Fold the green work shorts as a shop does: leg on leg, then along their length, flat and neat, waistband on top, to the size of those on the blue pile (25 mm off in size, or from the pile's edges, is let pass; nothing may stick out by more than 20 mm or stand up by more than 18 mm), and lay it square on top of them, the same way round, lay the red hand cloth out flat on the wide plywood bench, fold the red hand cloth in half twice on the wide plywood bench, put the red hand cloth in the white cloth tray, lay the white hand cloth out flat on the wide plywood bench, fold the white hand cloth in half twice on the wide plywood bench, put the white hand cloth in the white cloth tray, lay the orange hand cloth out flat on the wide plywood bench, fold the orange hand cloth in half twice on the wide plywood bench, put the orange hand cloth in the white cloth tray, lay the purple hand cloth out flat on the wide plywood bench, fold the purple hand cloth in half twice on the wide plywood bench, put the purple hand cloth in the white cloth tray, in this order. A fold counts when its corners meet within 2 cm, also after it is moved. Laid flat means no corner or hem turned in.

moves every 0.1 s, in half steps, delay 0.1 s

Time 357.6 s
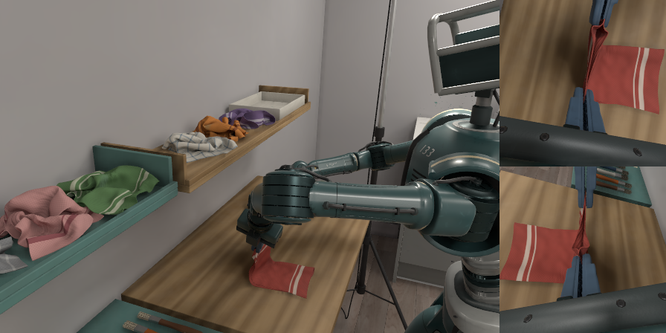C520 R517653521458566437411458516002e611611579 L506652497494587549588528462003e515571403

R529506490518478513500 L530506485497498508500e503484500
R527508491519480515500 L530508485497498508500e501492499
R526510490519480515500 L530512485497498508500e500500500
R526510490519478515500 L527512485497498508500
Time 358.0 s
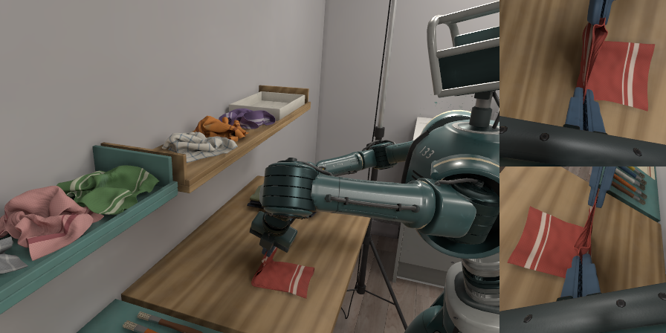C520 R523654519460570441415447494002e614610581 L513654494488587547587532463003e516568403

R526510490519478515500 L526512487497498508500
R526512490518478513500 L527512488500498508500
R524516491518478513500 L527514488500498508500
R524518491518476513500 L526518487497498508500
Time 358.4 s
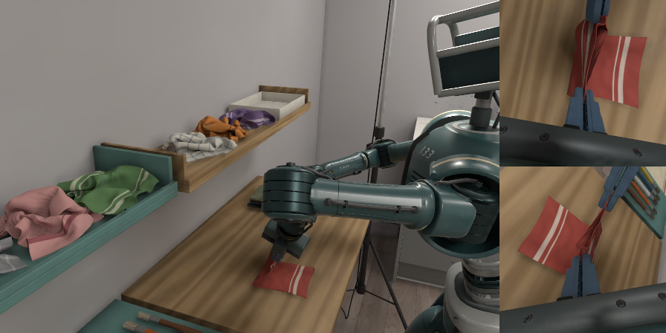C520 R529657516462574444424440473002e616610582 L519656491481587546585538463003e516571402

R524520491518476513500 L524520488497498508500
R524522491519476512500 L526522490498498507500
R523524492518476510500 L524524491500498508500
R523526492517476512500 L523526489498498510500
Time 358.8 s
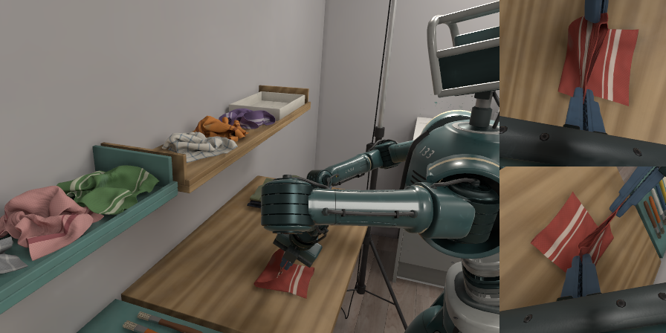C520 R534661514464578448438439452003e617610582 L524661488475586544583542464003e515576403

R522528491517478512500 L523528489497498508500e499524517
R522530491517478512500 L523530489498498507500
R520530492515478510500 L522530491498498507500
R520530492515480508500 L520530489498498507500
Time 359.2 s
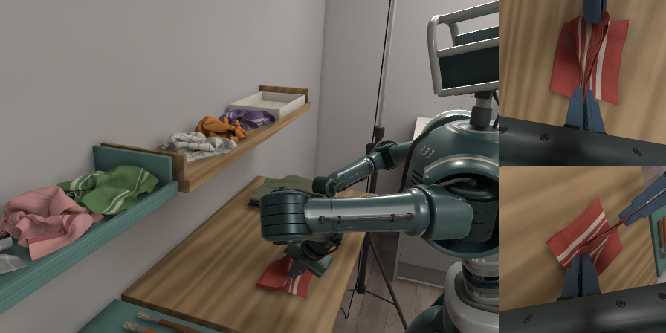C520 R539667512466581452453441434003e618611582 L529667486469585543581547465003e515583406

R514524495511484506500 L514524492498498504500
R509516497507490504500 L509516495500498503500
hold
L501502499499500501500
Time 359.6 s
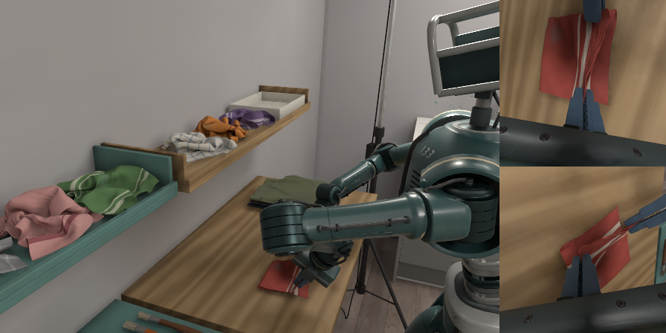C520 R542672511467583454465444425003e618612581 L533672485466584542580550466003e515589408

hold
hold
hold
R501502504 L501500501
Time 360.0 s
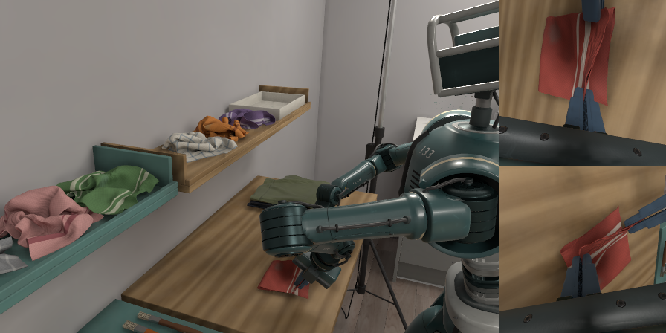C520 R543672511467583455465445424003e618612581 L533672485465584542579550465003e516589408

R503504509 L504502504
R504506510501498499500 L507506507
R504508510 L508508509
R504510510 L508510506
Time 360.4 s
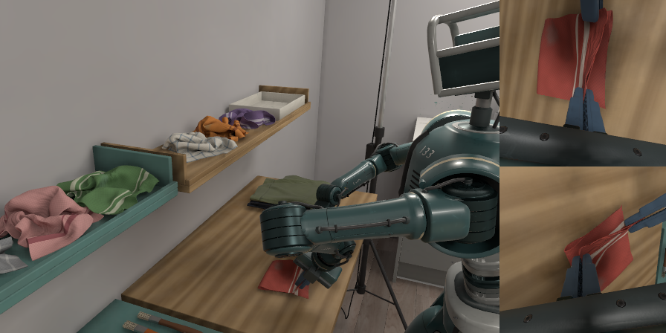C520 R543673512468583455465445424003e619612581 L534673486465584542579550465003e516590409

R505510506 L506510503
R504510504 L504510502
R503510503 L504508499
hold
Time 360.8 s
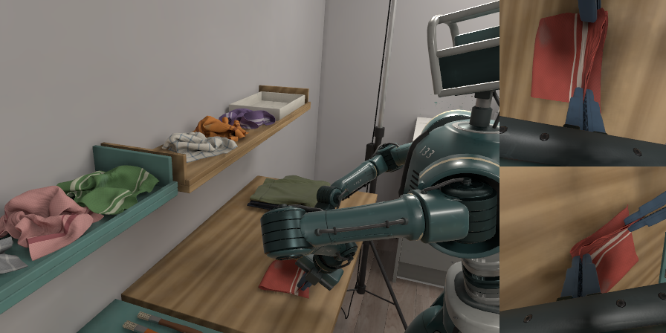C520 R544676513468583455465445424003e620612581 L535675487465584542579550465003e516592411

R501502501 L501502499
R501500501
hold
R500500500501500501510 L500500500500500500510
R500500500501500501504 L500500500500500500504
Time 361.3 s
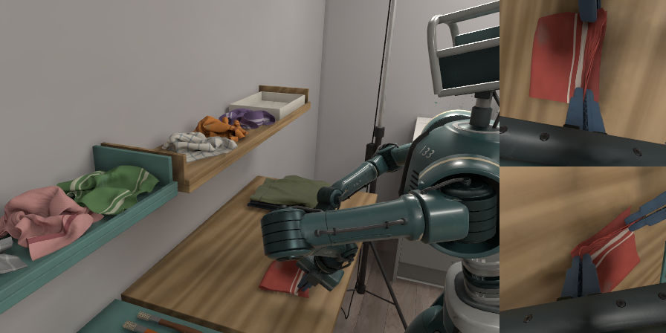C520 R544676513468583455465445424003e620613581 L536676487465584542579550465003e516593411

R500498500 L500500500500500500506
R500496500 L501498499
R500494500500500500513 L503496500500500500506
R501494501 L504494499
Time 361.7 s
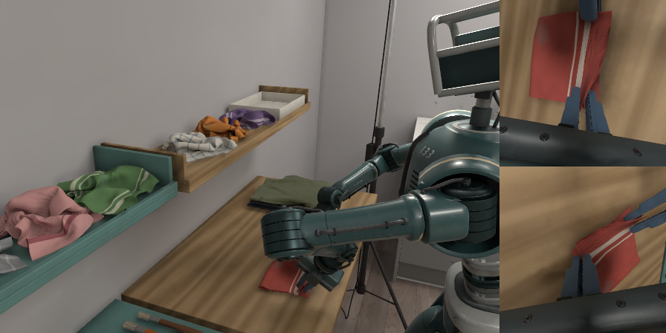C520 R544676513467583455466445424003e621613582 L536676487465584542579550465010e516593411

R501494504500500500514e498490504 L506494497
R504490507 L507492496e498490504
R508488512 L510488493500500500503
R511484515 L515484489
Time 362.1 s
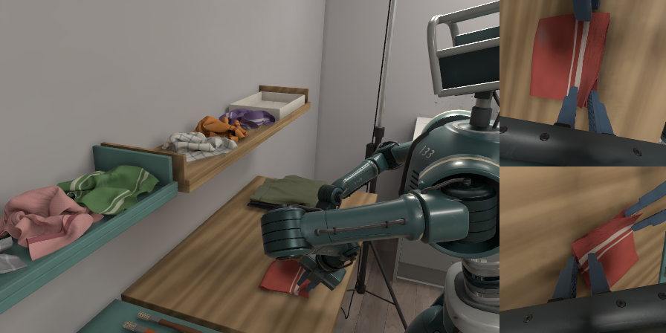C520 R545674514467583455466445424017e621611583 L537674486465584542579550465016e516592411

R511482517500500500507 L517482486
R509480519500500497500 L518480484497500497500
R509478519502500493508 L515480481497500494508
R508472517502500490500 L512476475497500491500
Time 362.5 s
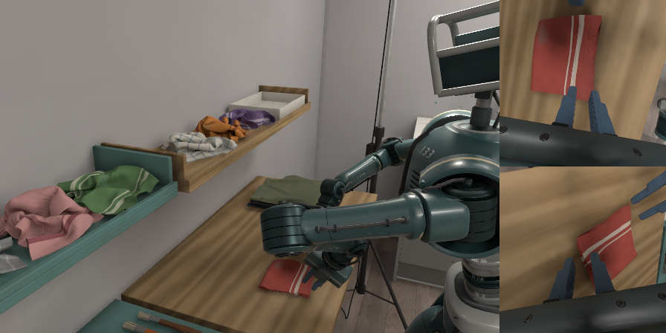C520 R547670518468583455465446424024e624608585 L541670483466585541580549465019e516590410

R504466516502500487509 L511472468495500489504
R504460516502502484500 L508470459495500489500
R502460514502502484503 L506470456495500489500
R500468511502500487500 L504476466495500491500
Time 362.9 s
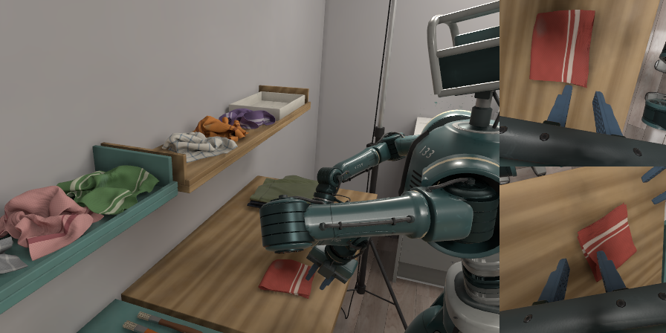C520 R548663522476587457460450423041e624603586 L543664476472588539583542464031e515584402

R498480507 L502484479497500494500e502478479
R498492504500500497500 Le502486490
L500498497
L500500500
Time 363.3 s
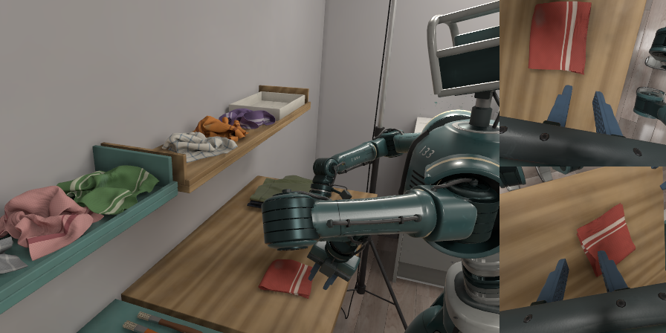C520 R548658524481588457457453423044e622601586 L544661471477590537585537463031e516579397

hold
hold
R497500497499504499500
R492502494497508494500
R483504491495516491500
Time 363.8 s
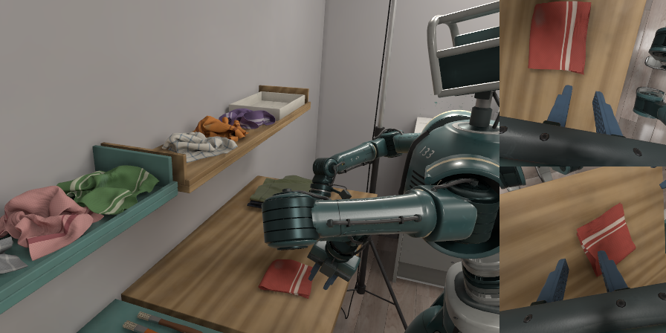C520 R548658523481588457455453424044e622601586 L544661471477590537585537463031e516579397

R478504488492522488503
R476506486492526486500
R475506485492528486500
R474506486492528486500
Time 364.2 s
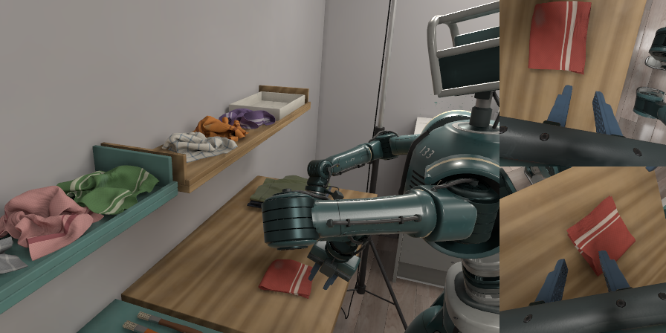C520 R544659521482588456440454434047e617603584 L544661471477590537585537463031e516579397

R474506486492528486500
R475508485492528486500
R475508485492528486503
R475508485491528487500
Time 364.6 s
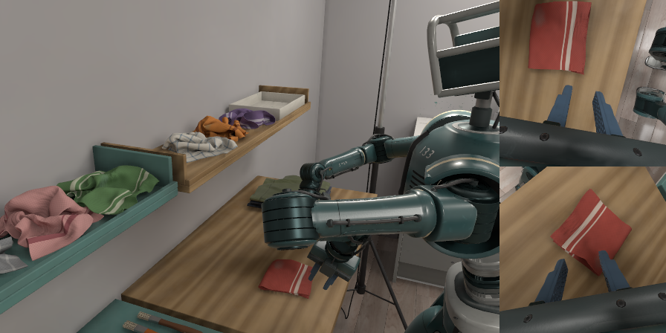C520 R538661518482587454423459452047e611606582 L544661471477590537585537463031e516579397

R475506485491528487500
R475508485492526486500
R474508484493526484500
R474508484492526483500
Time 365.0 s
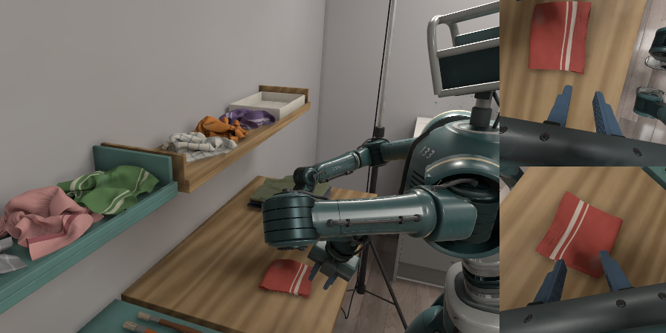C520 R532662515481586452410465472050e607608579 L544661471477590537585537463031e516579397

R472508482492526483500
R470508479492526483500
R468508478492526483500
R470508479492526483500
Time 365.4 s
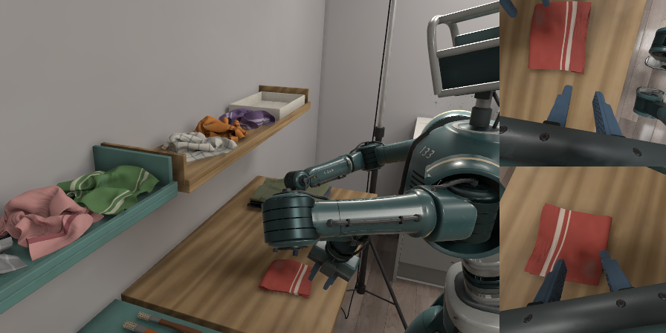C520 R526664510483585451403477493050e600610574 L544661471477590537585537463031e516579397

R471508481494526481500
R472508482494526481500
R476510484492526483500
R481512488492526483500
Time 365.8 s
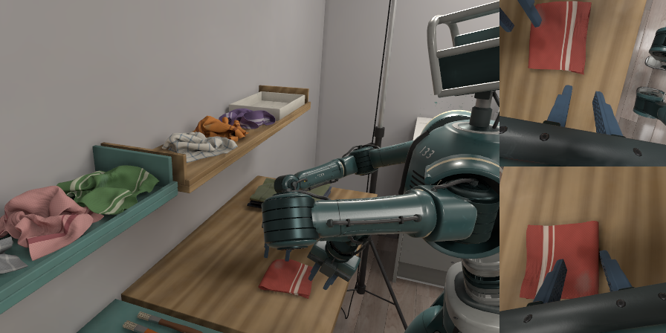C520 R519666506485585449401491514050e593611568 L544661471477590537585537463031e516579397

R486514491493524484500
R492516494495520486500
R497520497496514490500
R499524499497508494500
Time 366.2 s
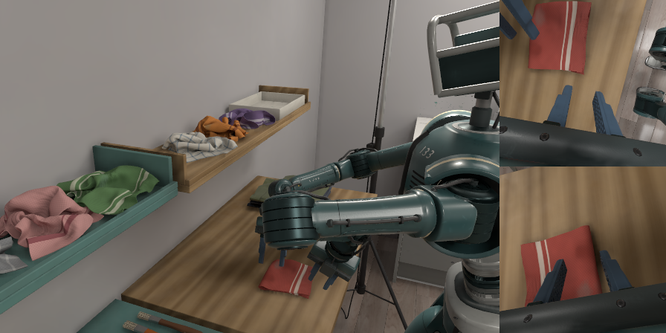C520 R516669504486584447405504532050e590613565 L544661471477590537585537463031e516579397

R500526500
R500520500
R500514500
R500508500
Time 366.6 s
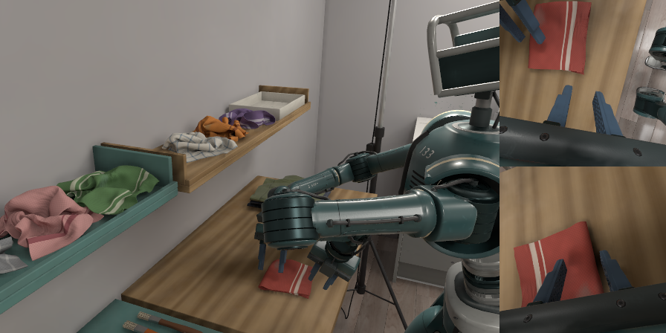C520 R516674504487584447407507535050e590615563 L544661471477590537585537463031e516579397

hold
hold
hold
R500502500
R500506500
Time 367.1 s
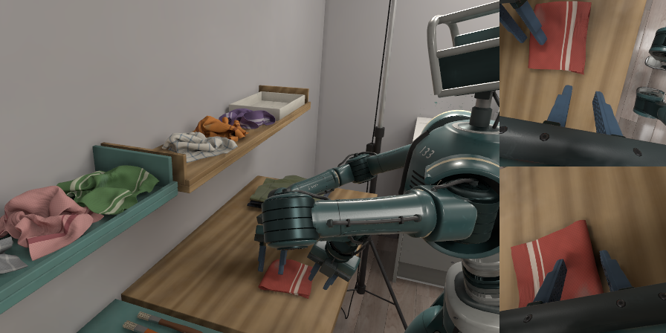C520 R516675504487584447407507535050e590616563 L544661471477590537585537463031e516579397

R500508500
R499508501500502503500
hold
R500500500500500500500
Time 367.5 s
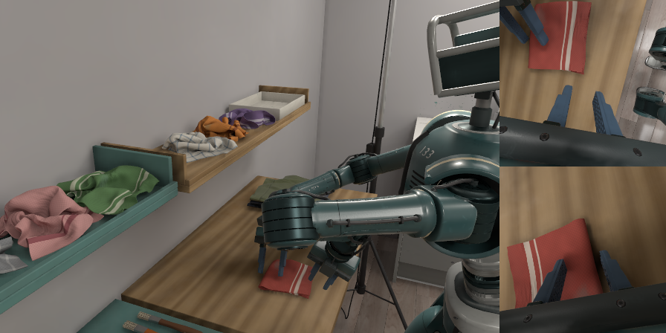C520 R516677504485583447407506536050e591617563 L544661471477590537585537463031e516579397

hold
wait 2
R500502500
R500504500
R500506500
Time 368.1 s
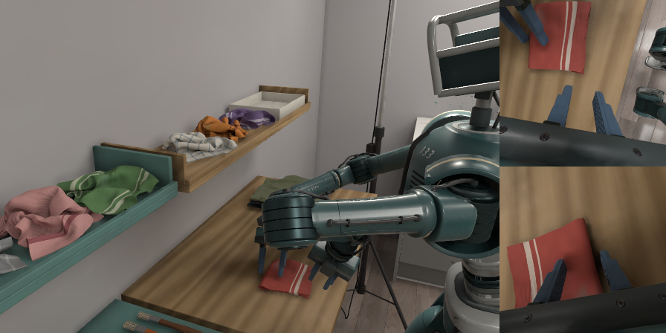C520 R516677504486584447407506535050e591617563 L544661471477590537585537463031e516579397

R500506500500500500485
R500504500
hold
hold
hold
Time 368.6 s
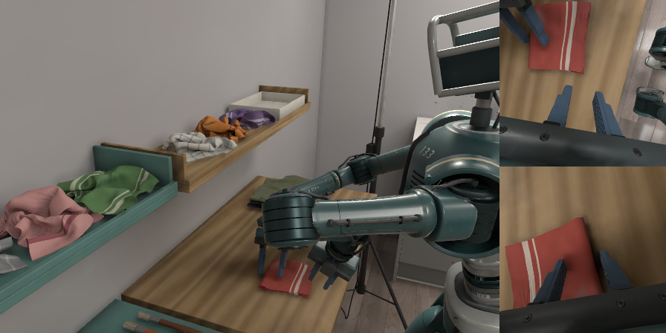C520 R516678504486583447407506535050e591617563 L544661471477590537585537463031e516579397

hold
hold
R500504500
R500506500500500500490
R500506500500500500490
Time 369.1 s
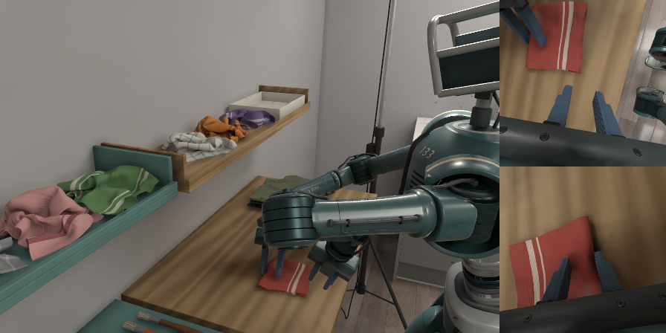C520 R516678504486583447407507535035e591617562 L544661471477590537585537463031e516579397

R501506501500500500493
hold
hold
R499506501
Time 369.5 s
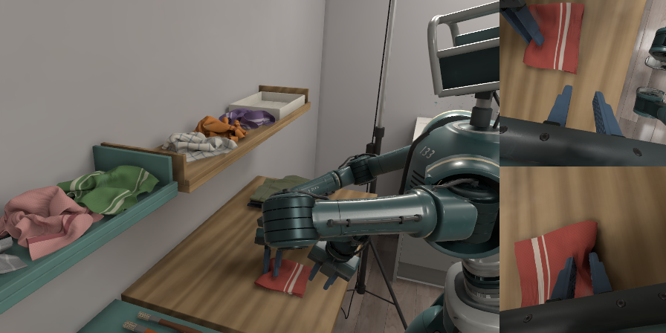C520 R516678504486583446407507535020e591617563 L544661471477590537585537463031e516579397

R499506501503500500490
R500506500503500500490
R501506501500500500494
R501506501500500500494
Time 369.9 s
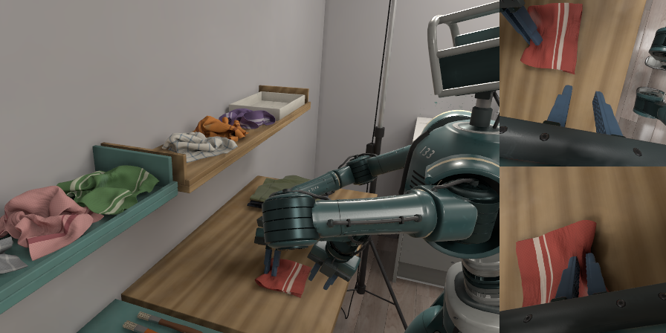C520 R516678504486583447407506535012e591617562 L544661471477590537585537463031e516579397

R501506501501500499495
R503506500501500499500
hold
hold
hold
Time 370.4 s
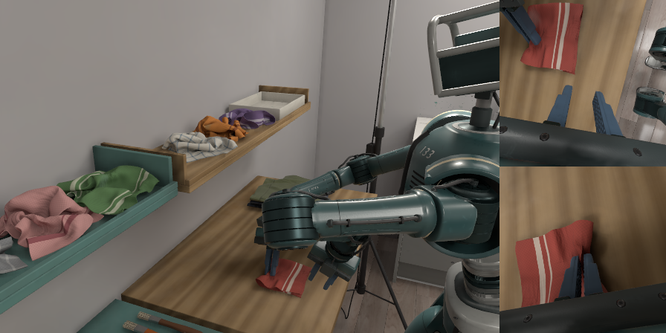C520 R515677504485583447407506535006e591617563 L544661471477590537585537463031e516579397

hold
R501502499
hold
R503498497500500500490
R504492499
R504486499
R504480499501500501500
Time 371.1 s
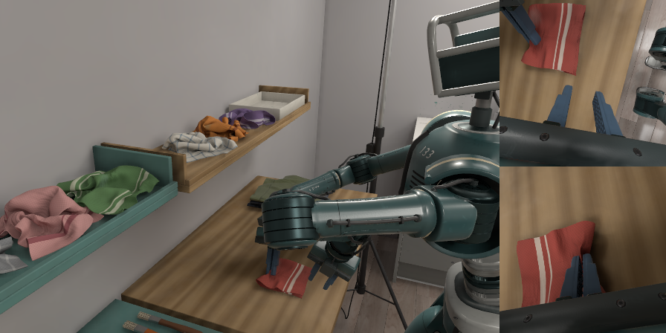C520 R516676504485583447407506536004e591617563 L544661471477590537585537463031e516579397

R504480499
R506478497
R507476496501500501500
R509474495
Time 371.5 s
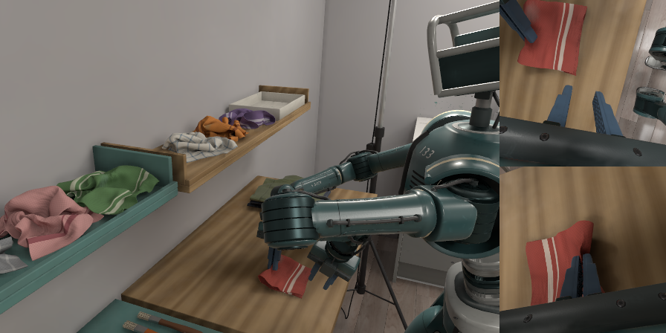C520 R517672503485584448407505536004e592615565 L544661471477590537585537463031e516579397

R511472495500500503500
R511468495501498504500
R513466493
R516466493501500501500
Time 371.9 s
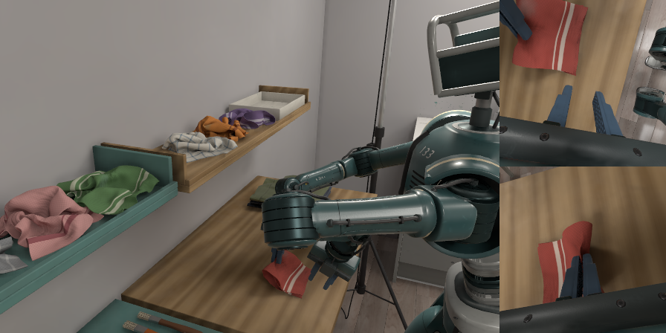C520 R520665502483584448406502535004e593612568 L544661471477590537585537463031e516579397

R516466493500500503500
R516466493500500503500
R517464492
R517464492
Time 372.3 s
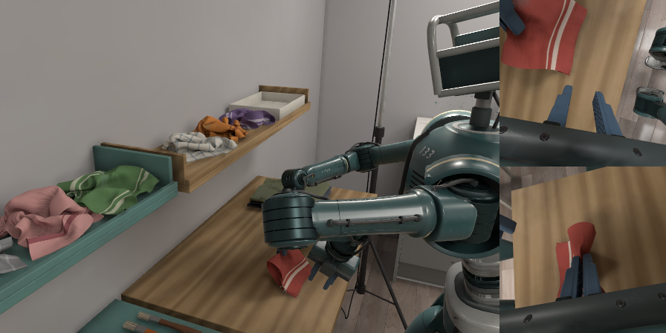C520 R524657500481584449406501535004e595609571 L544661471477590537585537463031e516579397

R517464492
R519462491
R519462491
R517464492
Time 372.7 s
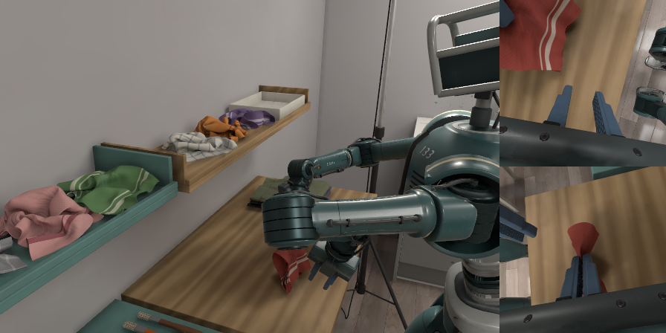C520 R528649498481584449406501535004e596606573 L544661471477590537585537463031e516579397

R514474495
R509484497
R503492497
hold
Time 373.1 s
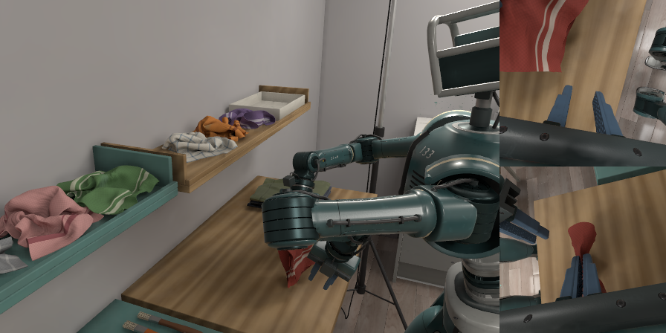C520 R530644497481584449406501535004e597604575 L544661471477590537585537463031e516579397

hold
hold
hold
hold
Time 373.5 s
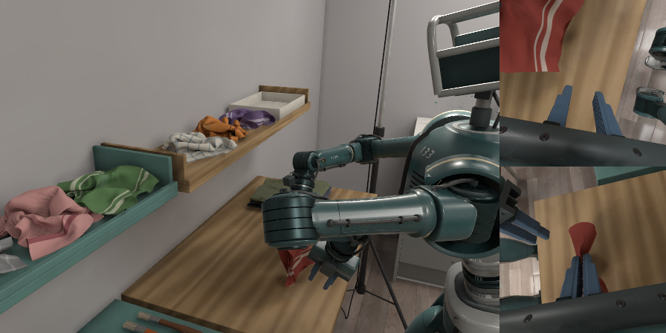C520 R530644497481584449406501535004e597604575 L544661471477590537585537463031e516579397

hold
hold
hold
hold
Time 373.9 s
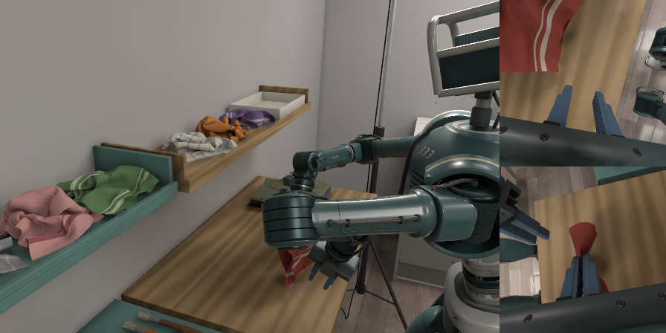C520 R530644497481584449406501535004e596604575 L544661471477590537585537463031e516579397

hold
hold
hold
hold
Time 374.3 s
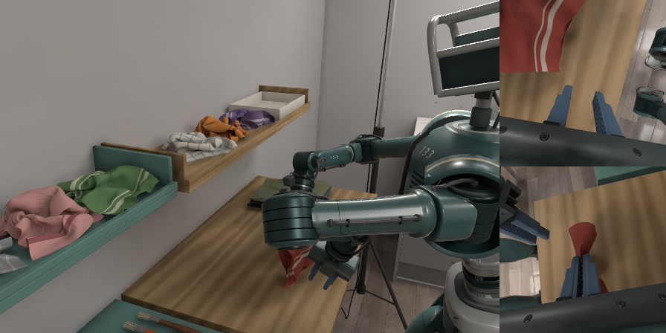C520 R530644497481584449406501535004e596604575 L544661471477590537585537463031e516579397

hold
B500499500
B500497500
B500493500
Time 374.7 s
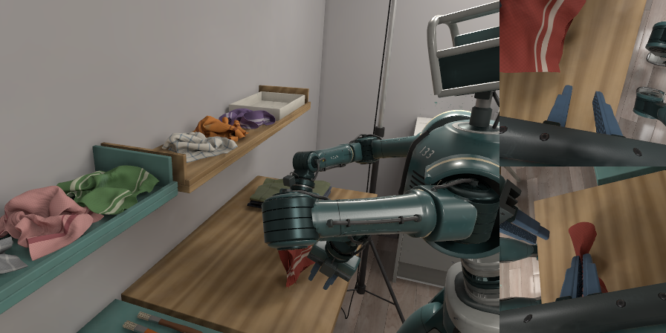C520 R530644497481584449406501535004e597604575 L544661471477590537585537463031e516579397

B501488500
B501483500
B501480500
B501477500
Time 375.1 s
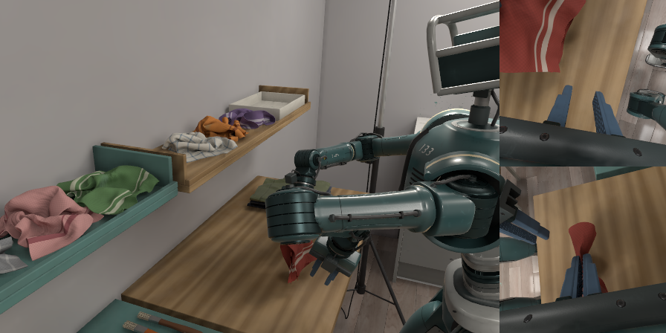C520 R532644503481584449406501535004e598604579 L546661477477590537585537463031e518579401

B501474499
B501471499
B502469500
B502466500
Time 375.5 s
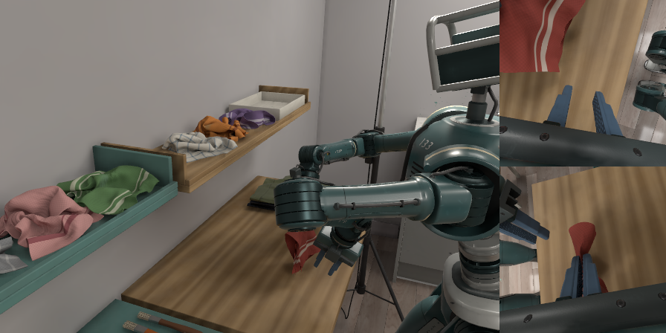C520 R537644514481584449406501535004e603604590 L550661488477590537585537463031e521579412

B502465500
B502463499
B502463499
B501463500
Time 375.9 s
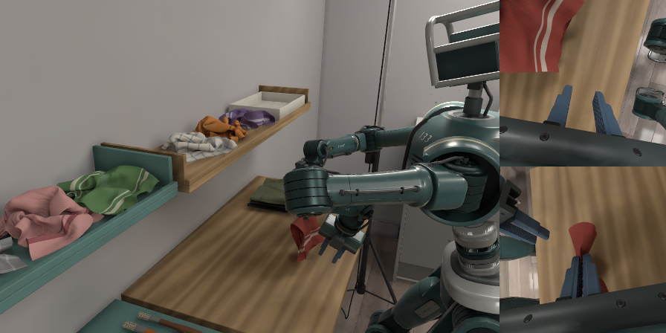C520 R542644530481584449407501536004e608604605 L556661503477590537585537463031e527579427

B501463500
B502464500
B502465499
B502467499
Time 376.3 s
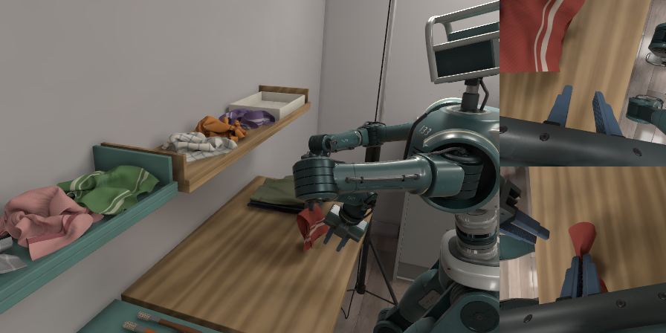C520 R548644545481584449407501536004e614604620 L562661519477590537585537463031e533579443

B501469500
B501472500
B501474500
B501478500
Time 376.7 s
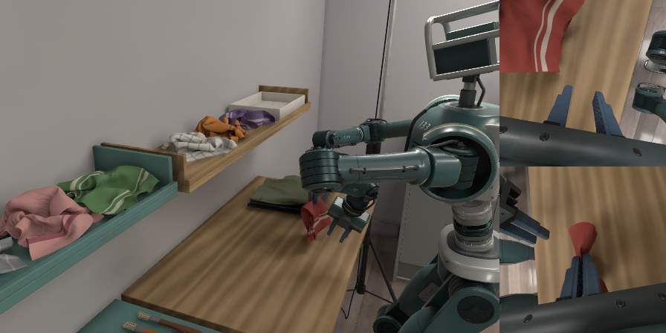C520 R553644558481584449407501536004e619604633 L566661531477590537585537462031e538579456

B501481500
B501485500
B501489500
B500493500
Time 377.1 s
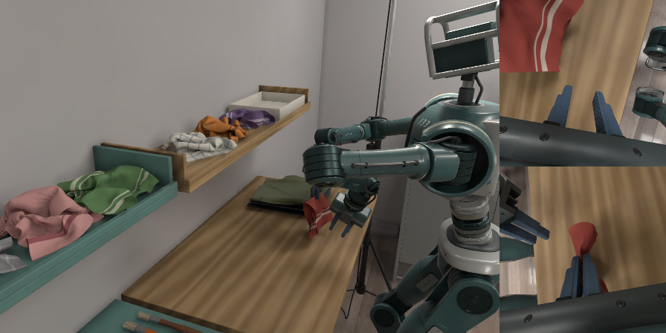C520 R556644565481584449407501536004e622604641 L569661539477590537585537462031e541579464

hold
hold
hold
hold
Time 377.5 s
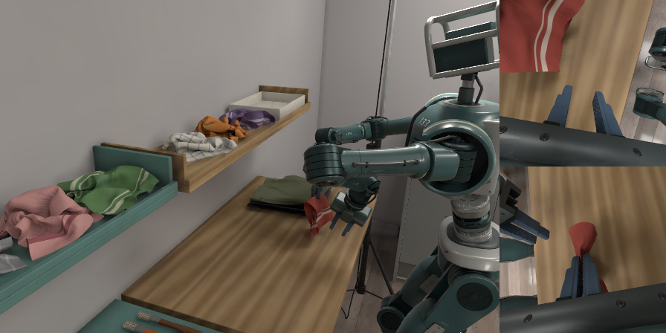C520 R556644566481584449407501536004e623604643 L570661540477590537585537462031e541579465

hold
hold
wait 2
R500490503500502500500
R498476504500506500500
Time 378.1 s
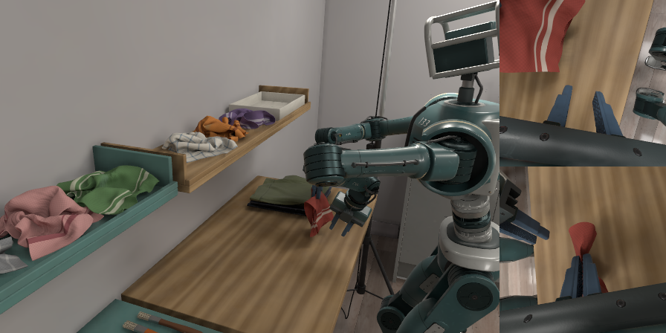C520 R556644566481584449407501536004e623604643 L570661540477590537585537462031e541579465

R498458507499512501500
R500442511499516501500
R498432516500518500500
R497430514500520500500
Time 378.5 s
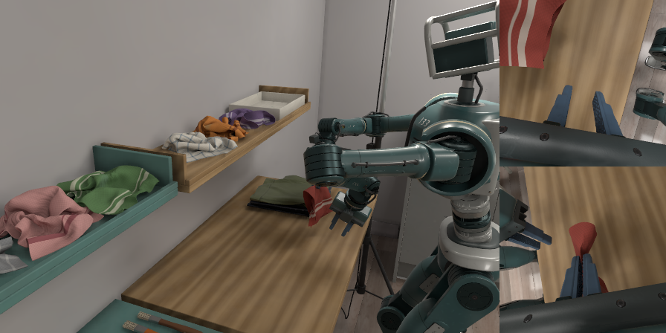C520 R556633568475583451411500545004e624600645 L570661540477590537585537462031e541579465

R497428514499520501500
R497430514499520501500
R497430514499520501500
R497430514499520501500
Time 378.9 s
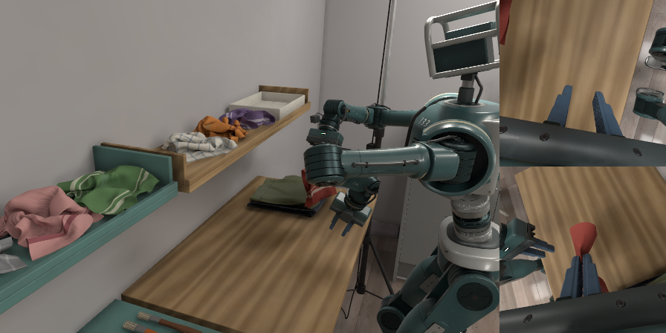C520 R555617571467583454419500558004e624593647 L570661540477590537585537462031e541579465

R497430517499520501500
R495430515499520501500
R495430515499522501500
R494428517499526501500
